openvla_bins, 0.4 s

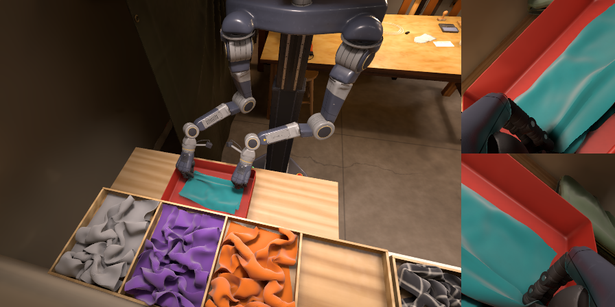R -200 111 1174, 5 64 76, -35 73 -59, 0, tips 14 38 124, 24 47 125, 6 49 125, -10 43 56, -22 42 51. L 36 153 1119, 5 64 77, 48 -69 54, 0, tips 17 -37 124, 24 -47 125, 6 -45 124, -10 -43 56, -22 -42 51. Base. Camera 1017, -7 -60 -80

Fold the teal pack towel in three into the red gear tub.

128 128 128 128 128 128 62 123 84 148 135 161 138 130 159 138 128 126 134 129 126 134 128 128 128 128 128 128 59 123 170 148 135 95 139 130 95 139 128 130 135 129 130 132 128 128 128
